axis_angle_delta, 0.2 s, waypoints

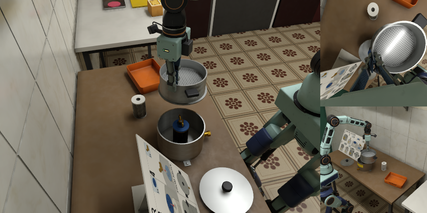R 496 -145 256, 1 1 -100, -71 -71 -1, 4. Camera 701 436 761, -19 -69 -70, -96 29 -3

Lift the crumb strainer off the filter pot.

position: -2.0 -4.9 -0.6; rotation: -0.81 0.56 -0.18 0.6; gripper: 0.0
